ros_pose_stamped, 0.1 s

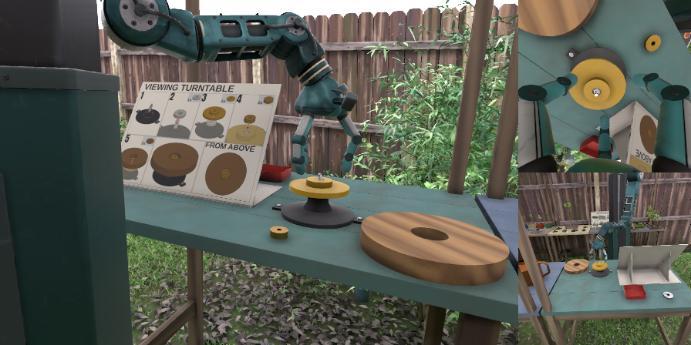R 202 -397 113, 0 1 -100, 24 97 1, 92, tips 0 -54 152, 47 27 152, -47 27 152. Base. Camera -452 -240 239, 97 -7 -22, -6 -100 3
pose: {position: {x: 0.2019, y: -0.3968, z: 0.1127}, orientation: {x: -0.119, y: -0.993, z: -0.004, w: 0.002}}
gripper: {position: 0.0919}
thumb: {thumb_x: 0.0000, thumb_y: -0.0542, thumb_z: 0.1524}
index: {index_x: 0.0470, index_y: 0.0271, index_z: 0.1520}
middle: {middle_x: -0.0470, middle_y: 0.0271, middle_z: 0.1524}
base: {forward: 0.0000, left: 0.0000, turn_left: 0.000}

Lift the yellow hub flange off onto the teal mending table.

pose: {position: {x: 0.2149, y: -0.4074, z: 0.1065}, orientation: {x: -0.115, y: -0.993, z: 0.000, w: 0.000}}
gripper: {position: 0.0917}
thumb: {thumb_x: 0.0000, thumb_y: -0.0534, thumb_z: 0.1525}
index: {index_x: 0.0474, index_y: 0.0272, index_z: 0.1520}
middle: {middle_x: -0.0472, middle_y: 0.0272, middle_z: 0.1520}
